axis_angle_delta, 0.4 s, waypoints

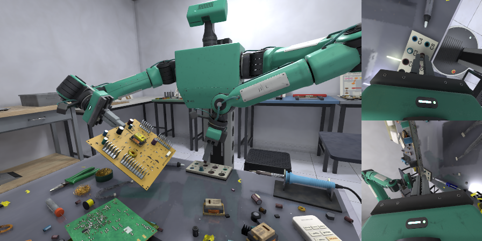R 593 -142 202, -14 79 -60, 9 -59 -80, 2. L 406 84 53, 5 -31 -95, -99 -17 1, 11. Base. Camera 1018 289 333, -88 -43 -21, -43 90 -5

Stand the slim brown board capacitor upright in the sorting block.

right position: 0.0 0.0 0.1; rotation: 0.99 -0.10 0.01 0.5; gripper: 0.0
left position: -0.3 0.1 -0.7; rotation: 0.85 -0.07 -0.52 0.4; gripper: 0.0
base: 0.0 0.0 0.0
